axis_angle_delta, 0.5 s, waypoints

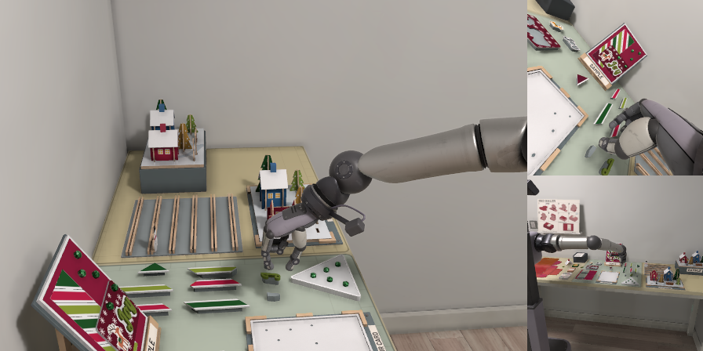R 415 -587 96, 8 -1 -100, 100 -5 8, 10, tips 12 23 105, 13 55 105, 5 36 62, -8 34 55. Base. Camera 533 139 614, -11 -90 -43, -99 11 1

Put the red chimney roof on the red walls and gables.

position: 1.0 2.8 0.1; rotation: 0.04 0.00 1.00 1.8; gripper: 1.6; thumb: 0.0 -0.4 0.0; index: 0.0 0.4 0.0; middle: 0.0 0.0 0.0; ring: 0.0 0.0 0.0
base: 0.0 0.0 0.0
